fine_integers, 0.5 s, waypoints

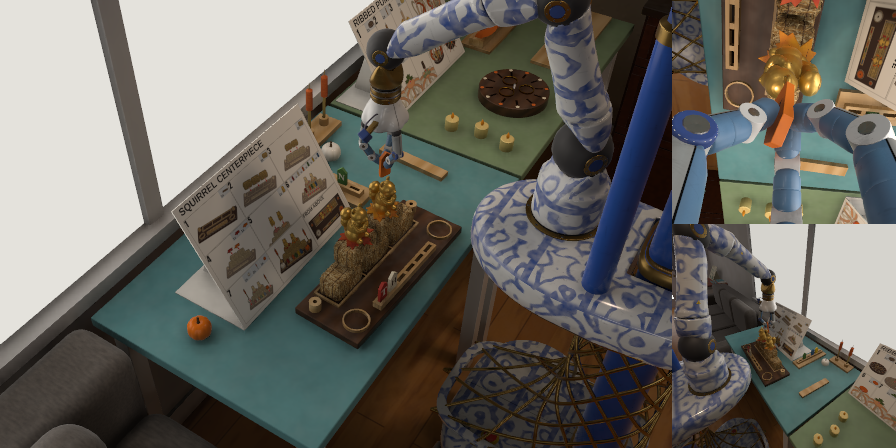R 410 140 278, -4 2 -100, 91 -41 -4, 3, tips 0 -12 146, 7 6 144, -5 6 145. Base. Camera -210 1245 1320, 40 -60 -70, -83 -55 -1
40962,13953,27767,-26092,-16800,293,307,0,-1181,14645,654,586,14430,-526,605,14465,0,0,0

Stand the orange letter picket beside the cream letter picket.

33838,19293,19963,-23084,-20615,468,29,0,120,13954,-443,-311,13636,647,-320,13655,12,-6,-1
